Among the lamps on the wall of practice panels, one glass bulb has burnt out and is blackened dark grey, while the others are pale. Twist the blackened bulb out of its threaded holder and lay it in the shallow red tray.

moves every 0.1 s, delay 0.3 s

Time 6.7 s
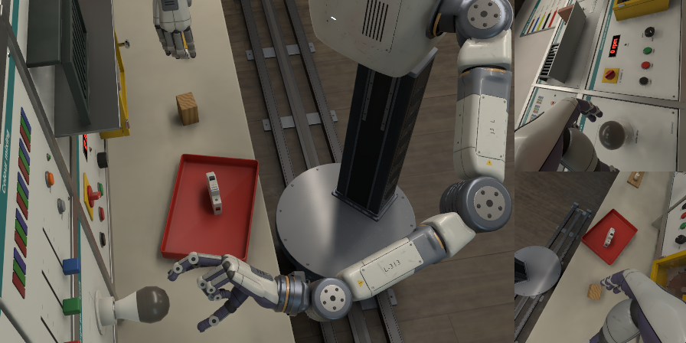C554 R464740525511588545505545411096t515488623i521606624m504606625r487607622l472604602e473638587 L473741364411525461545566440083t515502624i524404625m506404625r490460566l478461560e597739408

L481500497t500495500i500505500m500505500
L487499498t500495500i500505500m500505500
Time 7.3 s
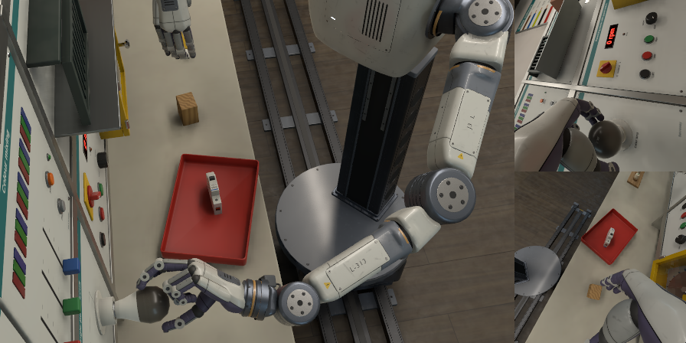C554 R463740525511588545505545411096t515488623i521606624m504606625r487607622l472604602e474638587 L460739362411525461545566440066t515494624i524413625m506413625r490459566l478461560e581735410

Lt500496500i500505500m500505500
Lt500496500i500500499m500501500
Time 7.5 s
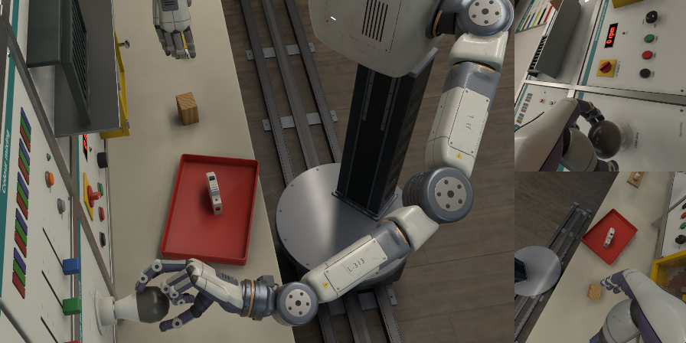C554 R463740525511588545505545411096t515488623i521606624m504606625r487607622l472604602e473638587 L460739362411525461545566440061t515492624i524416625m506416625r490460566l478461560e580734410

Lt500496500i500499500m500499500
Lt500499500i500501500m500501500
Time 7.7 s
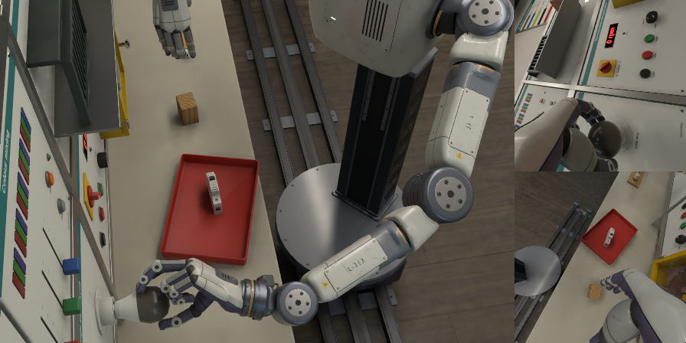C554 R464740525511588545505545411096t515488623i521606624m504606625r487607622l472604602e473638587 L460739362411524461545566440056t515490624i524419625m506418625r490460566l478461560e580734410

Lt500493499i499506500m500506499r500500498l501500499
Lt501486498i499511499m500511498r500500497l501500497
Lt501481497i499512499m500512497
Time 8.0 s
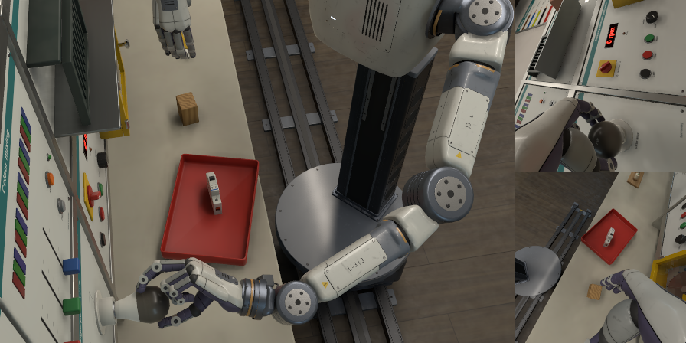C554 R463740525511588545505545411096t515488623i521606624m504606625r487607622l472604602e473638587 L460739362411525461545566440054t515488624i524418625m506418625r490460566l478461560e580735410

Lr500500497l501500497
Lt501480497i499512499m500512498r500500497l501500497
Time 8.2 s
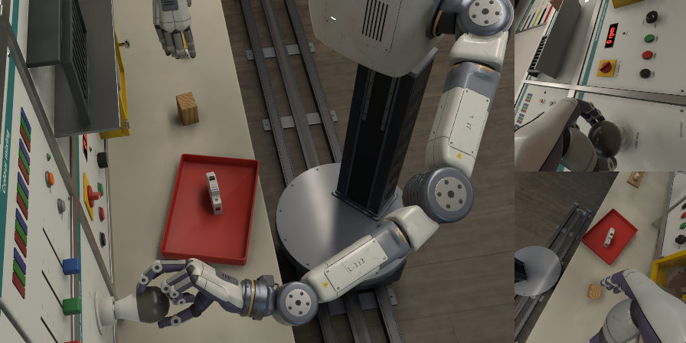C554 R464740525511588545505545411096t515488623i521606624m504606625r487607622l472604602e473638587 L460739362411524461545566440052t515487624i524419625m506419625r490459566l479461559e580735410

L501500499505499501500
L501500499515499503500r500500497l500500498
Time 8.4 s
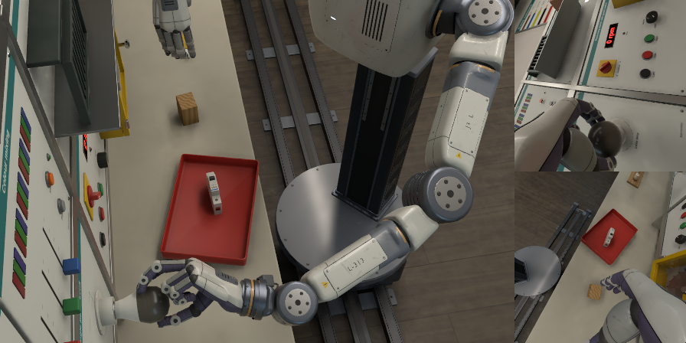C554 R463740525511588545505545411096t515488623i521606624m504606625r487607622l472604602e473638587 L460739362411524461545566440051t515486624i524420625m506420625r490460564l479461557e580735410

L501500498528500505500m500512497l500500498
L501499497540500506500
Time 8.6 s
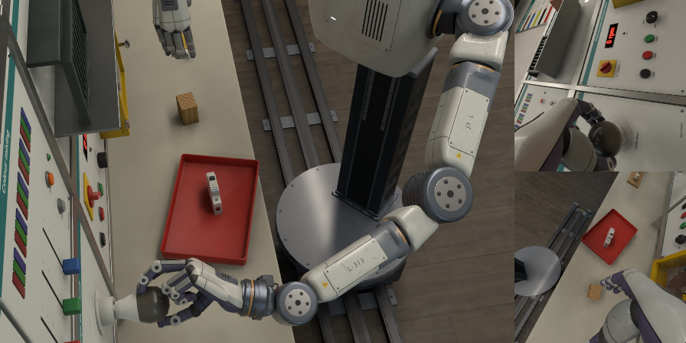C554 R463740525511588545505545411096t515488623i521606624m504606625r487607622l472604602e473638587 L460739362411524461545567440051t515486624i524420625m506420625r490460562l479461556e579735410

L501499497550500508500t504480497r500499497l500499498
L501500497555499509500
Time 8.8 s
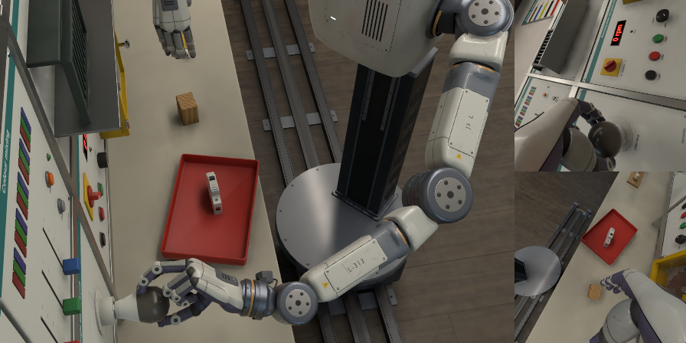C554 R463740525511588545505545411096t515488623i521606624m504606625r487607622l472604602e473638587 L460739362411527464543574449050t513486624i524421626m506420626r490460560l479461554e580735410

L501500497557499509500
L501501498557500509500
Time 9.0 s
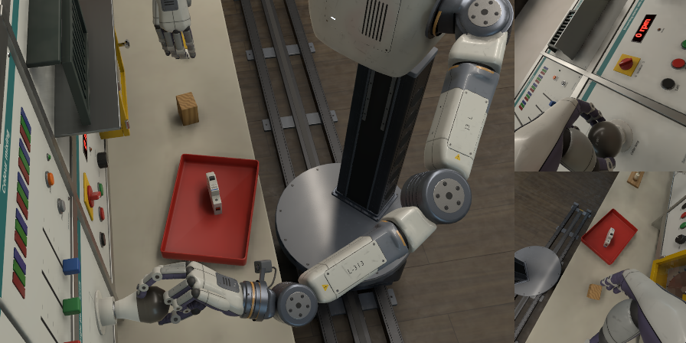C554 R463740525511588545505545411096t515488623i521606624m504606625r487607622l472604602e473638587 L460739362409532473539588472050t514486624i524421626m507420625r490460559l479461553e580737411

L501501499557500510500r500499499l500499499
L501501499557500510500
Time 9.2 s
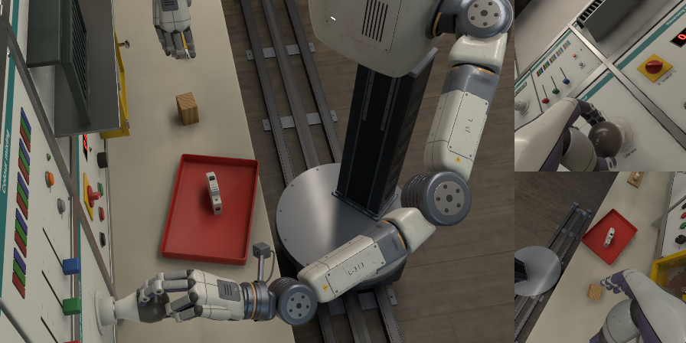C554 R463740525511588545505545411096t515488623i521606624m504606625r487607622l472604602e473638587 L460739362407534485533594507051t515486624i524421626m507420625r490459557l479460552e580739412

L501501500557500509500
L501501500558500509500t503479497r499499499l500499499
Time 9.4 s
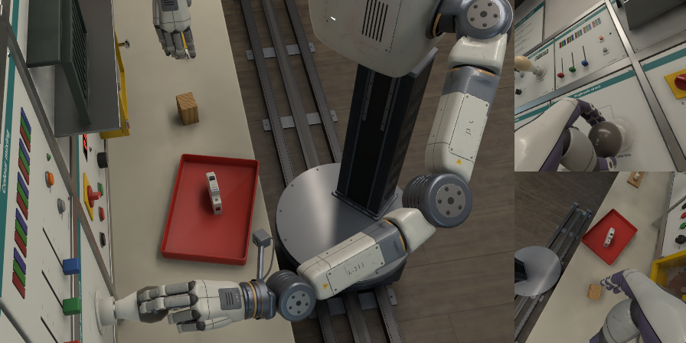C554 R463740525511588545505545411096t515488623i521606624m504606625r487607622l472604602e473638587 L460740362405531498528586543051t515486624i524421626m506421625r490459557l479460552e581742413

L501500501557500510500
L500500502557500510500
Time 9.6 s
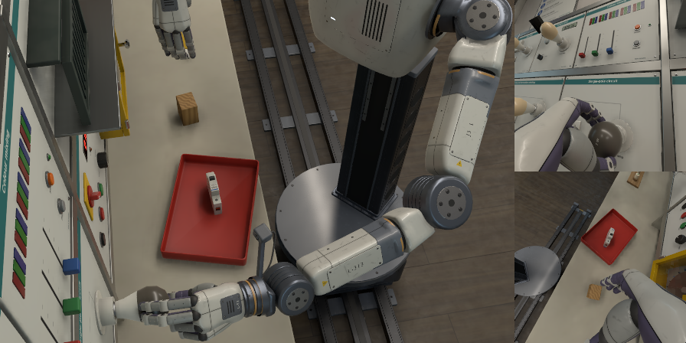C554 R463740525511588545505545411096t515488623i521606624m504606625r487607622l472604602e473638587 L460740361403524508522566572051t515487624i524421626m506421625r490458557l478459551e582744414

L500500502557500510500
L500499502557501510500
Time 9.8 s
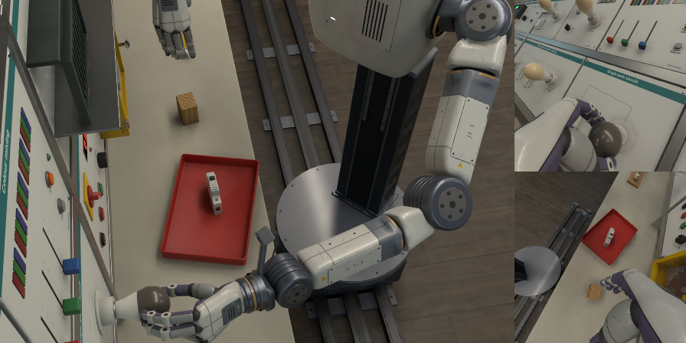C554 R463740525511588545505545411096t515488623i521606624m504606625r487607622l472604602e473638587 L460740361402513515519534592051t515487624i524421626m506421625r490458556l478458551e583747415

L500499502556501510500
L500498503556500509500
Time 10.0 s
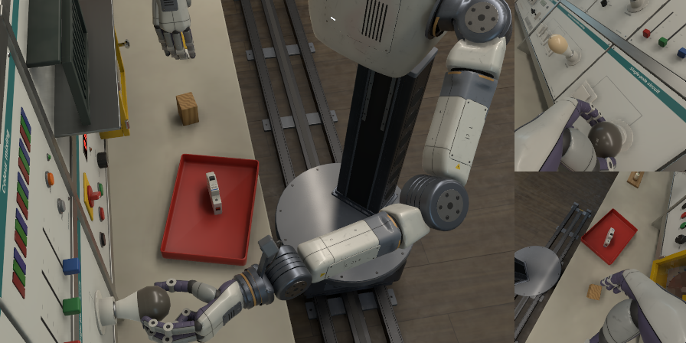C554 R463740525511588545505545411096t515488623i521606624m504606625r487607622l472604602e473638587 L460740362402499518518498598050t514486624i523421626m506421625r490458556l478458551e583750417

L500498503556500509500t506479497m499511498r500499500e491499503
L500497503556500510500e494493497
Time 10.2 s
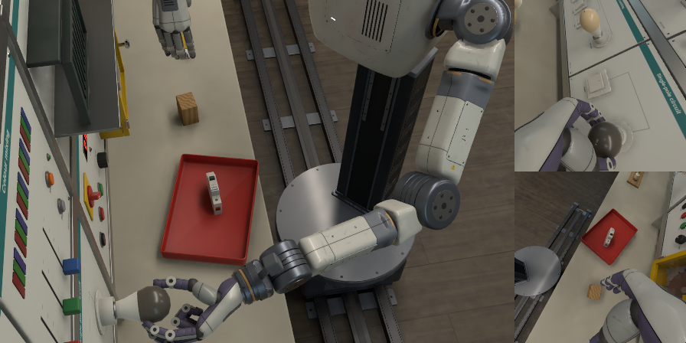C554 R463740525511588545505545411096t515488623i521606624m504606625r487607622l472604602e473638587 L460740362402486515519462590050t513486624i523421626m506420625r490458556l478458551e580753421

L501497502556500510500
L501496502557500510500
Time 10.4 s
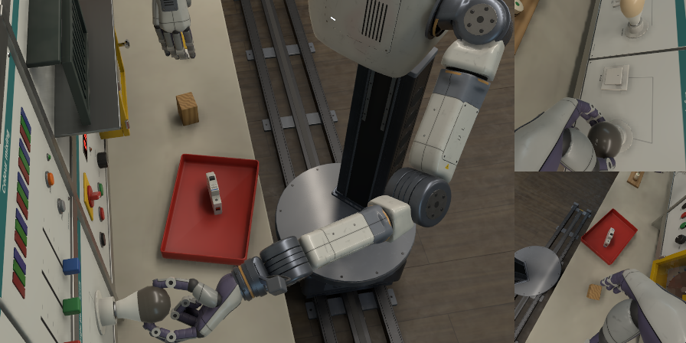C554 R463740525511588545505545411096t515488623i521606624m504606625r487607622l472604602e473638587 L460740362403476507522432569050t513486624i523421626m506420625r490458556l478458551e577755424

L501496502557500510500
L502496501556500510500
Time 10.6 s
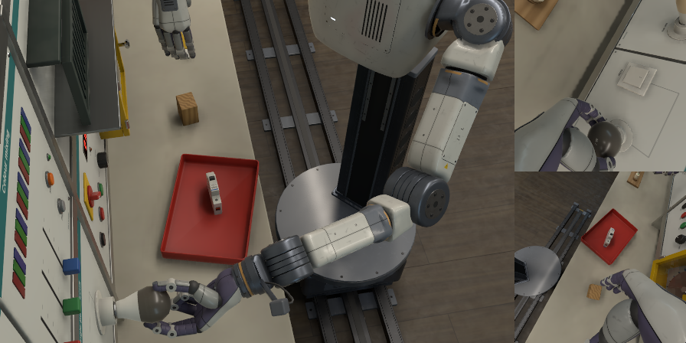C554 R463740525511588545505545411096t515488623i521606624m504606625r487607622l472604602e474638587 L460740362405469496527412539050t514486624i523420626m505420626r490457556l478458550e576754423

L502496500551500510500t504482497i500514498m500513497
L503496499542499508500
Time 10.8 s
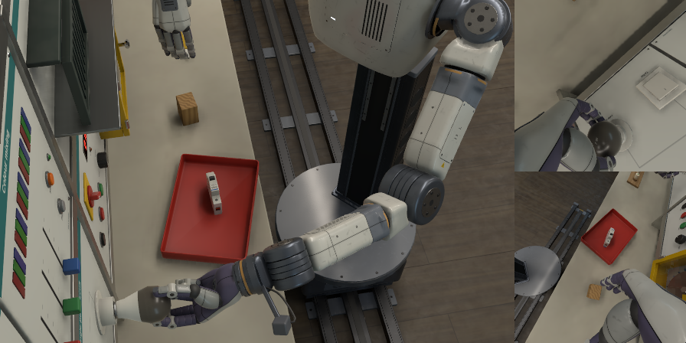C554 R463740525511588545505545411096t515488623i521606624m504606625r487607622l472604602e473638587 L460740363407467483533406503050t515485624i523419626m505419626r490457556l478458550e574753424

L503497498529499505500
L503498497514499503500t500482497
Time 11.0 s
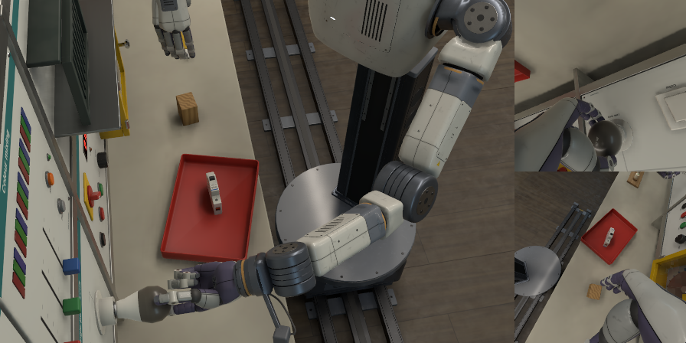C554 R463740525511588545505545411096t515488623i521606624m504606625r487607622l472604602e473638587 L460740363409469471539414468050t517485625i523419626m505419626r490457556l478458550e571752425

hold
hold
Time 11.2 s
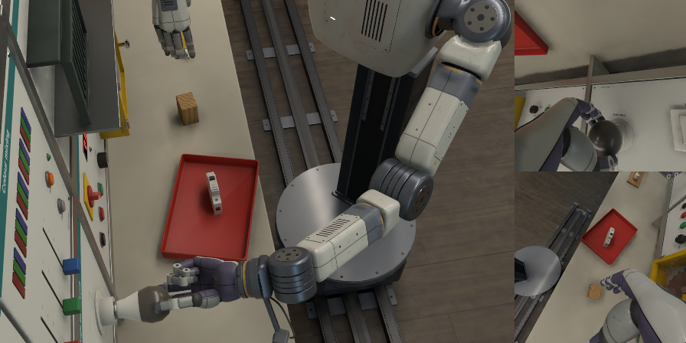C554 R463740525511588545505545411096t515488623i521606624m504606625r487607622l472604602e473638587 L460740363411474463543427447050t518485625i524419626m505419626r490457556l478458550e569752426

Lt500487498i499511499m500510498
L503499497t500496500i500504500m500504500
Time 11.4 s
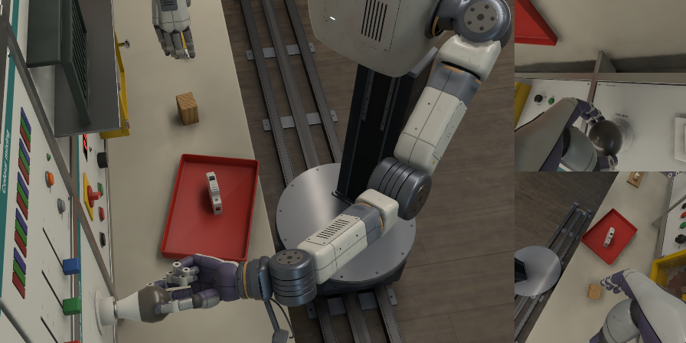C554 R463740525511588545505545411096t515488623i521606624m504606625r487607622l472604602e473638587 L460740363411476461544432441050t518485625i524419626m505419626r490457556l478458550e568751426

Lt500501500i500499500m500499500e504499496
Lt500503500i500497500m500497500
Lt500505500i500496500m500496500
Lt499509500i500494500m500495499r500502503l501502504
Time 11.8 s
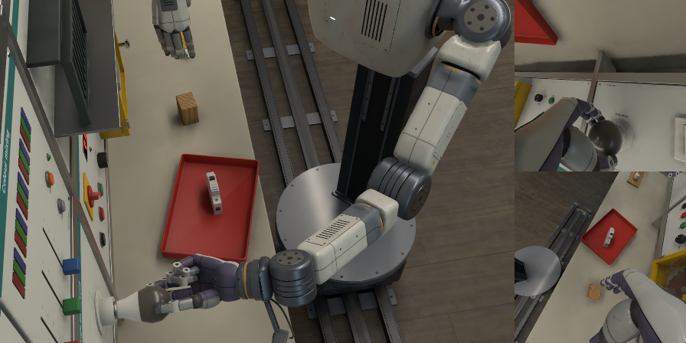C554 R463740525511588545505545411096t515488623i521606624m504606625r487607622l472604602e473638587 L461740363411476461544432441051t517485625i524418626m506419626r490457556l478458550e568751426

Lm500496499r500503504l500501503
Lt498504500i500496500m501497499r500502507l501502506
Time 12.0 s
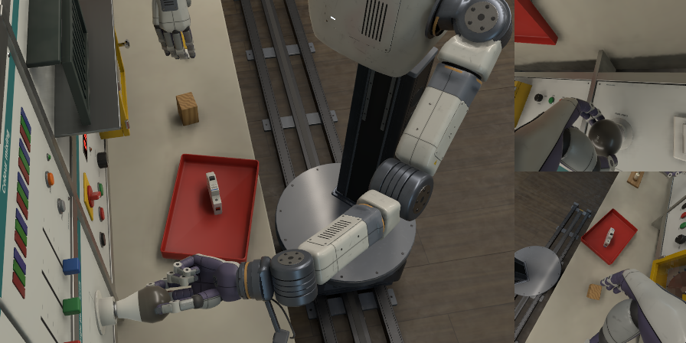C554 R463740525511588545505545411096t515488623i521606624m504606625r487607622l472604602e473638587 L461739363411475461544432441055t517486625i524415626m506416626r490457556l478458550e569751425

L500502500498500499500i500502500m501501500r500500504l500501503
L498502500490500498500r500500503l501502503
